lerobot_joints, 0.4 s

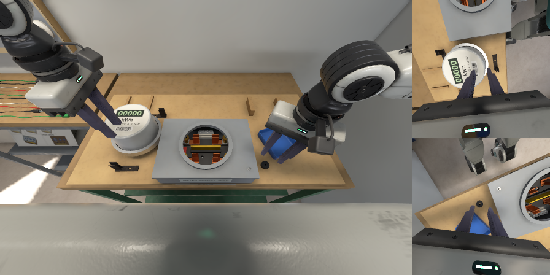R joints 106 56 -102 136 96 -84 -71, 316 -199 106, 1 1 -100, 52 85 1, 40. L joints 109 63 -96 122 103 -95 -32, 374 264 164, 1 0 -100, -100 1 -1, 34. Torso joints 340. Base. Head 0 57. Camera 139 0 475, 54 0 -84, 0 -100 0
{"right_j1.pos": 105.5, "right_j2.pos": 56.4, "right_j3.pos": -102.0, "right_j4.pos": 135.7, "right_j5.pos": 96.2, "right_j6.pos": -84.1, "right_j7.pos": -70.5, "right_grip.pos": 31, "left_j1.pos": 109.0, "left_j2.pos": 63.0, "left_j3.pos": -96.2, "left_j4.pos": 121.6, "left_j5.pos": 102.7, "left_j6.pos": -94.6, "left_j7.pos": -31.7, "left_grip.pos": 26, "t1.pos": 339.6, "forward.pos": 0.0, "left.pos": 0.0, "turn_left.pos": 0.0, "pan.pos": -0.1, "tilt.pos": 57.4}

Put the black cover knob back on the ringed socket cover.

{"right_j1.pos": 99.0, "right_j2.pos": 56.8, "right_j3.pos": -106.2, "right_j4.pos": 135.8, "right_j5.pos": 87.0, "right_j6.pos": -80.3, "right_j7.pos": -71.3, "right_grip.pos": 31, "left_j1.pos": 109.1, "left_j2.pos": 63.0, "left_j3.pos": -96.2, "left_j4.pos": 121.7, "left_j5.pos": 102.6, "left_j6.pos": -94.7, "left_j7.pos": -31.7, "left_grip.pos": 26, "t1.pos": 339.6, "forward.pos": 0.0, "left.pos": 0.0, "turn_left.pos": 0.0, "pan.pos": -0.1, "tilt.pos": 57.3}
